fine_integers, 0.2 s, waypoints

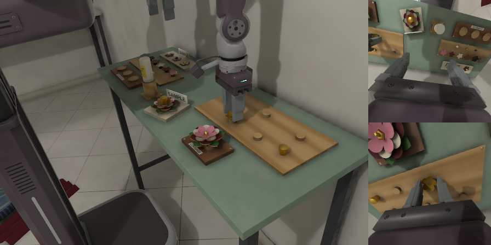R 383 -303 37, -1 0 -100, 15 99 0, 36. L 350 -23 257, 0 0 -100, 0 100 0, 94. Base. Camera -4 -791 423, 37 75 -55, 86 -50 -11
38264,-30261,3710,-2394,-31267,-46,3576,34954,-2254,25663,-5,-31400,-26,9400,0,0,0

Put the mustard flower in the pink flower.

38017,-30352,5896,-2244,-31288,-95,3539,34983,-2268,25654,-4,-31411,-10,9400,43,14,-11
